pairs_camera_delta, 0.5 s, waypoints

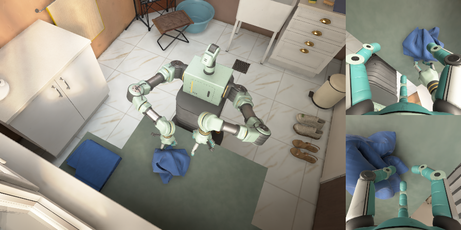R -33 188 1399, 0 49 87, 63 -67 38, 40, tips 0 -27 147, 25 14 147, -24 14 147. L 147 172 1193, -8 61 79, -60 60 -52, 110, tips 0 63 147, 54 -31 147, -55 -31 147. Base. Camera 2183, 0 -49 -87

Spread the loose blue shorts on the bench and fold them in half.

R: position x=+2 y=+6 z=+7 rotation rx=+0.1 ry=+0.3 rz=+0.6 grip=-1 thumb thumb_x=+0 thumb_y=+1 thumb_z=+0 index index_x=-1 index_y=-1 index_z=+0 middle middle_x=+0 middle_y=+0 middle_z=+0 | L: position x=+0 y=+0 z=+0 grip=+1 thumb thumb_x=+0 thumb_y=+0 thumb_z=+0 index index_x=+0 index_y=+0 index_z=+0 middle middle_x=+0 middle_y=+0 middle_z=+0 | base forward=+0 left=+0 turn_left=+0.0
